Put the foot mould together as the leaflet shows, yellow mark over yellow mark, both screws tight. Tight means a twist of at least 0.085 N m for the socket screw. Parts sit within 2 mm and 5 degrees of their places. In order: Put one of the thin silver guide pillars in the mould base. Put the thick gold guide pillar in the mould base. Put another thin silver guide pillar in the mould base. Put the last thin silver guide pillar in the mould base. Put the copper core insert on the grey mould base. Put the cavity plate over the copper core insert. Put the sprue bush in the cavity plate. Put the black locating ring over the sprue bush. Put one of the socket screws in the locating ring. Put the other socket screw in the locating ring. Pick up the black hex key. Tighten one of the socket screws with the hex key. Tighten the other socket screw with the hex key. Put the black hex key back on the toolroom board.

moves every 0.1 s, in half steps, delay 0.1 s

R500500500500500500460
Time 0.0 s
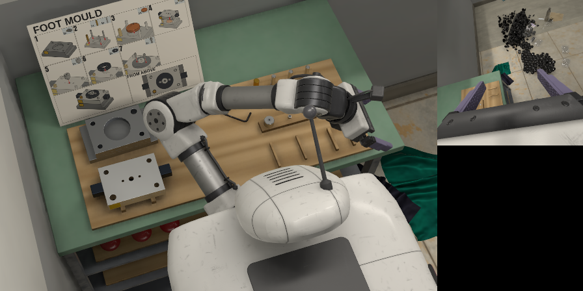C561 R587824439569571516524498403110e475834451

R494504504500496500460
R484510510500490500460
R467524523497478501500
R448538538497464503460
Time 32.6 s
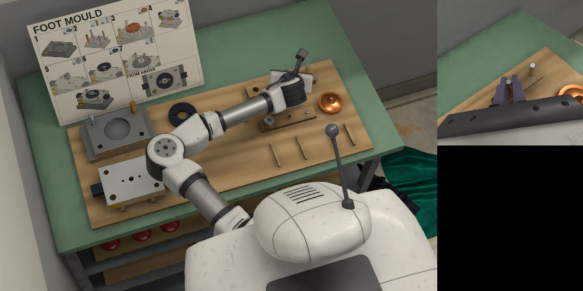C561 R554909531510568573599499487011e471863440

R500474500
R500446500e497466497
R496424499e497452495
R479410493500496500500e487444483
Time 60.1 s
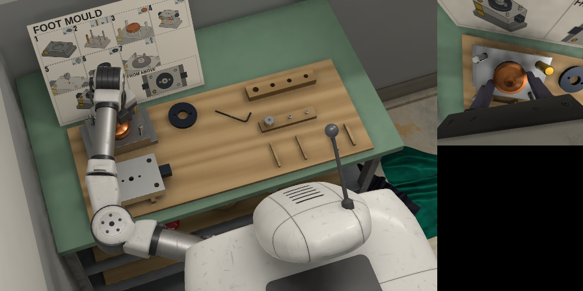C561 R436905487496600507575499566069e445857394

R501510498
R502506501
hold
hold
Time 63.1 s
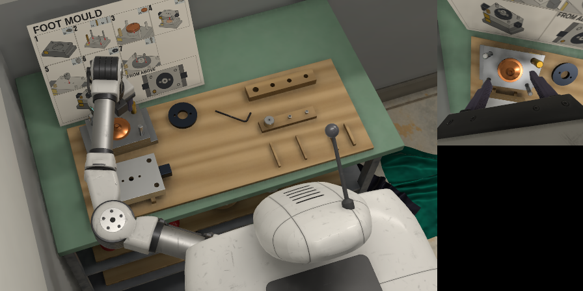C561 R436895487495600507575499566080e445852394

R506490475502476507500
R509496461501466509500
R512502445503454511500
R515504435502444513500
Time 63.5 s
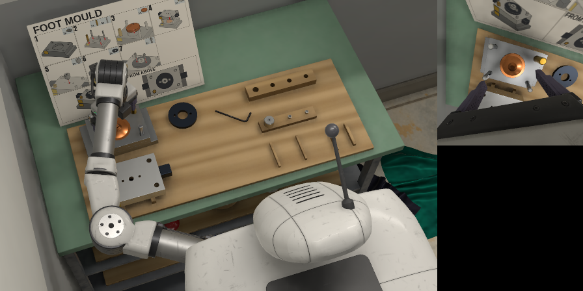C561 R437893482491599507565501576110e445850389

R515506429504438514500
R515506429503438516500
R515506427503438516500
R517506428501438515500e505472453
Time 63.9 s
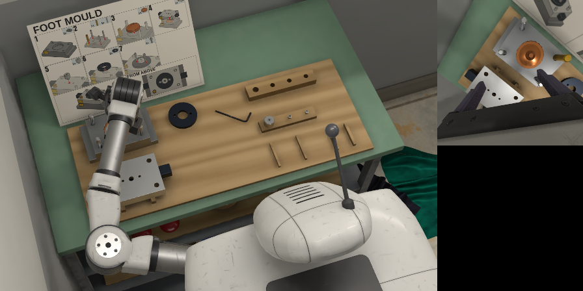C561 R440894469479598503529503596110e444848377

R515506427502438513500e510458457
R515508429502440513500e510460461
R513520441503450511500
R510536457501464509500
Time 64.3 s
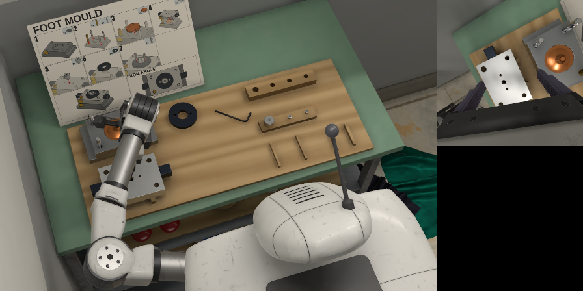C561 R443896454470595494487502599110e445841369

R506538477501480504500
R503530490
R500516500
hold
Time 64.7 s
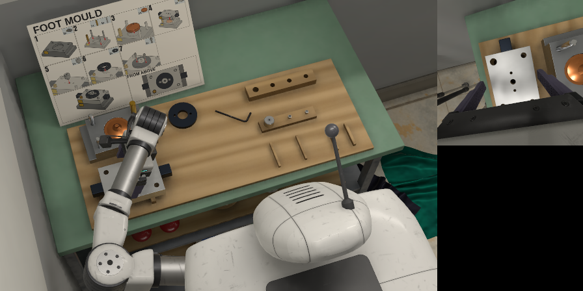C561 R444902448467594490470500595110e445842366

hold
hold
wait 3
R499508502
R499514502
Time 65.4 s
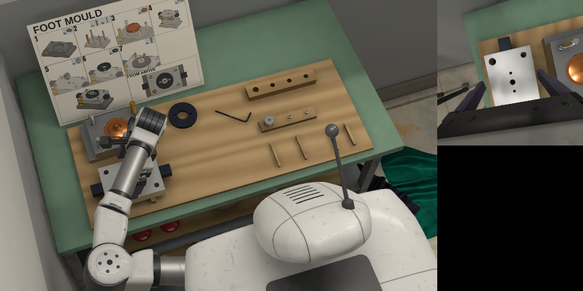C561 R444903448468594490470500595110e445843366

R499518504
R499518504500502500500
R499514504
R500510500
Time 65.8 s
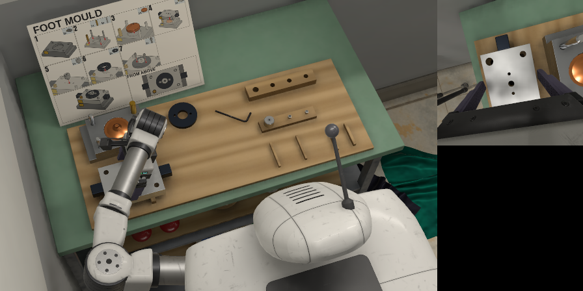C561 R444907449468594490471500596110e445844367

R503506499
R502504494
R502504492
R502504492
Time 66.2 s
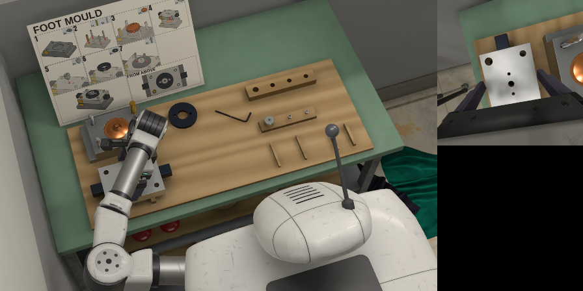C561 R444907449467594490471500596110e445844367

R502506494
R502508494
R501510496
R501512498499500497500
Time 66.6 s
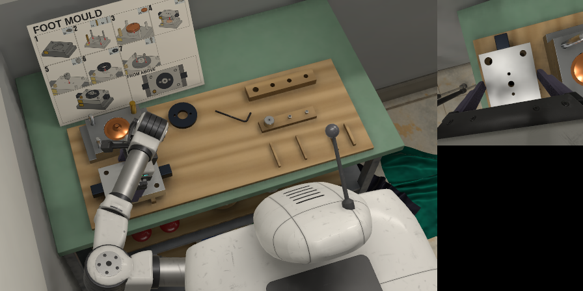C561 R444908449467594491471498596110e445845366

hold
hold
hold
R500510500
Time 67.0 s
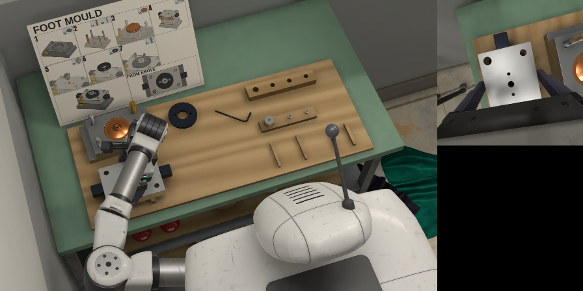C561 R444909449468594491471499596110e444845366

R502516501
R504520501
R504524499
R504524501500500500500
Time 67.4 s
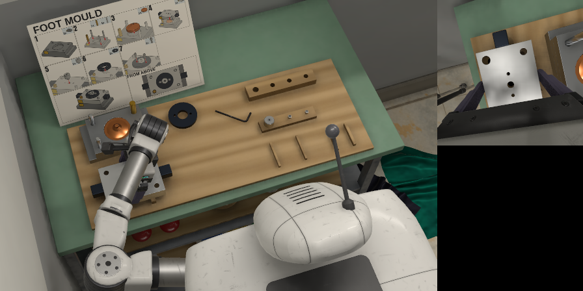C561 R444911449468594491471499596110e444846366

R504522501
R504516501
hold
hold
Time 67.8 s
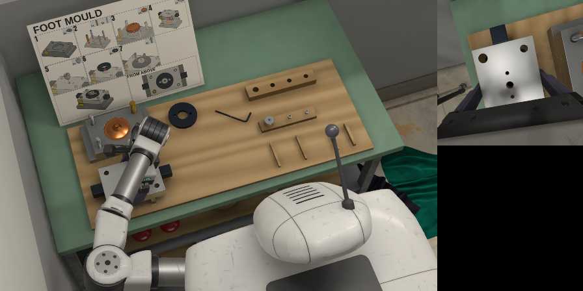C561 R445913449468594491471499596110e444848367

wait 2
R500502500500500500490
R500502500500500500490
R500500500500500500460
R500500500500500500460
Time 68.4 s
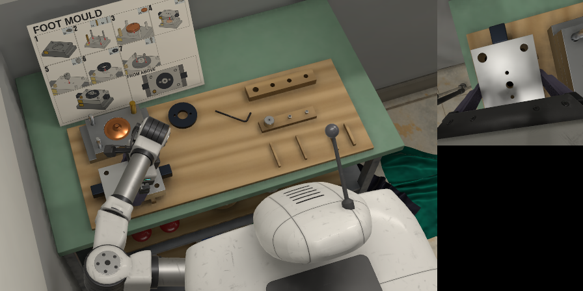C561 R445914449467594491471499596110e444848367

R500500500500500500490
R500500500500500500490
R500500500500500500490
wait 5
R500488500
R500472500
R500446500
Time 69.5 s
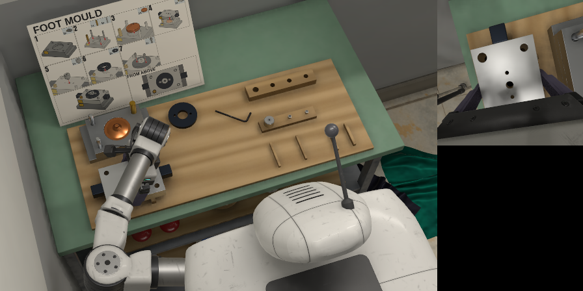C561 R445914449468594491471499596110e444848367

R500424500
R502408501
R502410501500504500500
R501428504500520500500
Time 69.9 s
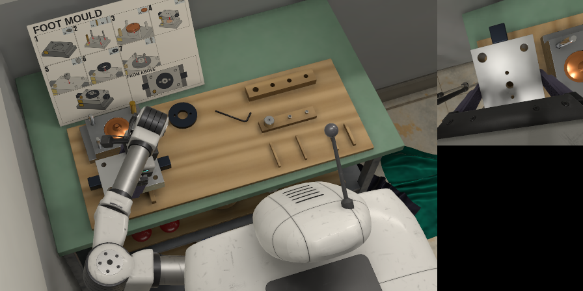C561 R445900449468594491471499596110e445842366

R498452506501538503500
R499472508501552503500
R499484508500560500500
R499490510500562500500
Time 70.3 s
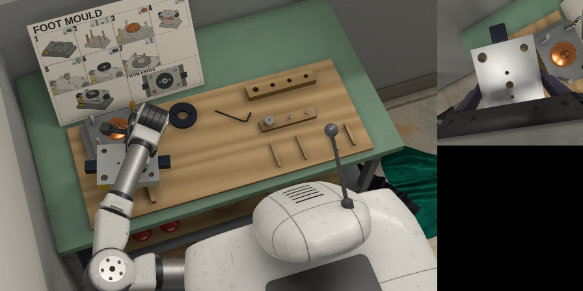C561 R445892450466594501499499600110e447838362

R499492510500562500500
R501492509502564501500
R502492507502564501500
R502492507500562500500
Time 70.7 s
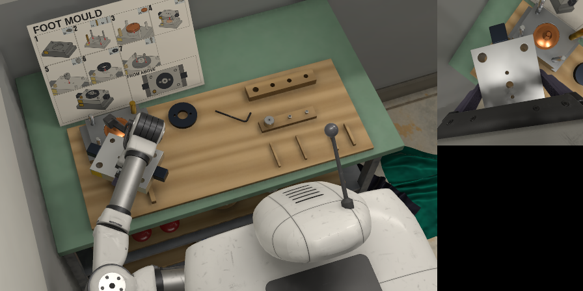C561 R445892452470594516543499590110e447842355

R501492509499562502500
R501492509500562500500
R504490508502564501500
R504490506502564501500
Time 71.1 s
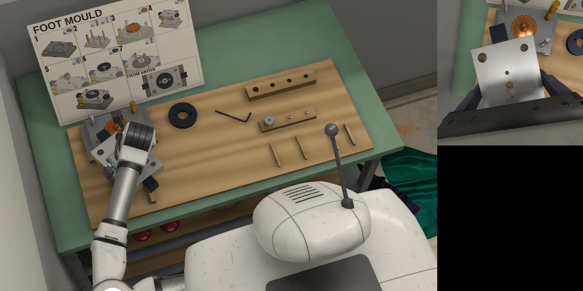C561 R445892454479594527578499563110e447848350

R504490506502562501500
R503492505500562500500
R504492506502562501500
R503492505501564503500
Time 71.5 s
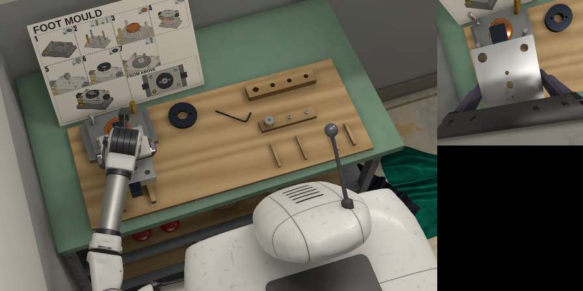C561 R445892456493594534597499523110e447854347

R505492504501564503500
R505490504500562500500
R504492501500562500500
R503490503502564501500
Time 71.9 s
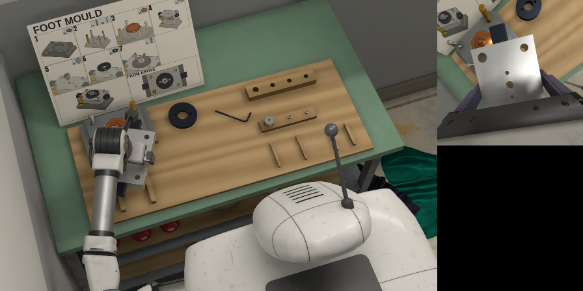C561 R446892457508594534598500478110e446859349

R504492501502564501500
R504492501500564500500
R502492501500562500500
R502492501502562501500
